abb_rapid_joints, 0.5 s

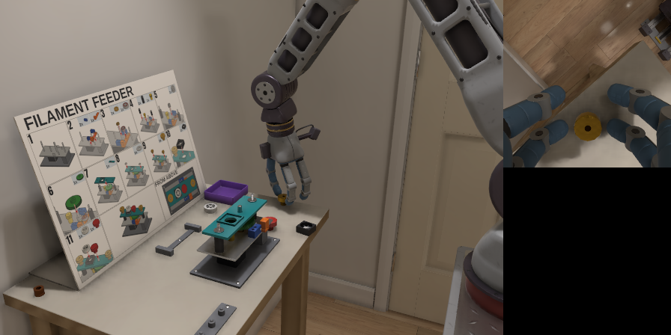R joints 17 32 111 -13 42 -146, 756 -179 29, -11 -13 -99, -76 65 0, 37, tips 18 -27 146, 18 27 147, -18 26 147, -18 -27 147. Torso joints 383. Base. Camera 396 762 495, 41 -83 -37, -90 -44 -1
MoveAbsJ [16.6,31.6,111.5,-13.4,41.9,-146.1], vmax, fine, tool0;
g_MoveTo 37.3;
Set_thumb [18.3,-26.8,146.3];
Set_index [18.4,26.5,146.7];
Set_middle [-18.4,26.4,146.7];
Set_ring [-18.4,-26.7,146.7];
Set_torso [383.0];
Set_base [0.0,0.0,0.0];

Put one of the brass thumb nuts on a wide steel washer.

MoveAbsJ [16.6,32.0,111.7,-13.6,41.2,-145.8], vmax, fine, tool0;
g_MoveTo 23.9;
Set_thumb [18.3,-19.0,146.2];
Set_index [18.4,18.0,146.7];
Set_middle [-18.4,18.1,146.5];
Set_ring [-18.4,-18.1,146.7];
